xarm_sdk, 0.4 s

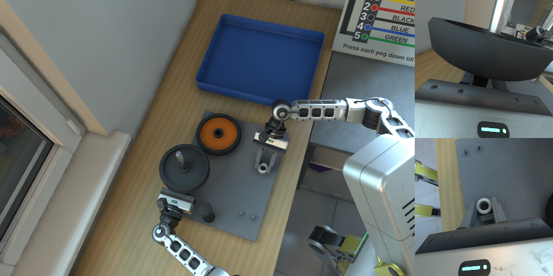R 449 -129 28, -15 69 -71, 98 22 0, 33. L 632 46 81, 29 -96 0, -96 -29 0, 32. Base. Camera 242 287 1246, 32 -30 -90, -81 -58 -9
right.set_servo_cartesian([448.6, -129.1, 27.6, 180.0, -45.0, 102.5])
right.set_gripper_position(252)
left.set_servo_cartesian([631.9, 45.6, 81.4, 0.5, -89.8, 106.2])
left.set_gripper_position(247)
base.move(0.0, 0.0, 0.0)

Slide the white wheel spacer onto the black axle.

right.set_servo_cartesian([452.4, -126.2, 52.9, 180.2, -44.9, 100.8])
right.set_gripper_position(178)
left.set_servo_cartesian([631.8, 45.6, 81.0, -4.0, -89.8, 110.7])
left.set_gripper_position(3)
base.move(-0.3, 0.0, 0.0)
